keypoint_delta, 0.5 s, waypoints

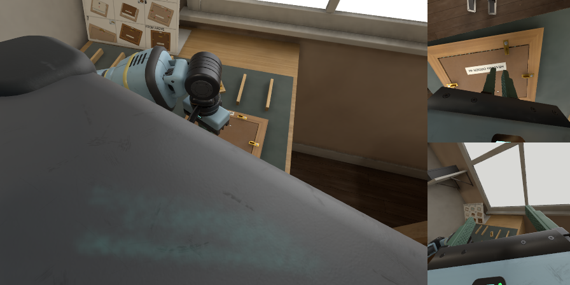R 325 37 197, -21 11 97, 98 7 20, 110. L -19 490 320, 0 100 -1, -77 1 63, 14. Base. Head 32 59. Camera 556, 0 86 51, 100 0 0

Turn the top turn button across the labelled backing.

R499500500501499500501500500 L572501564524499513474500488 B500500500 E500500
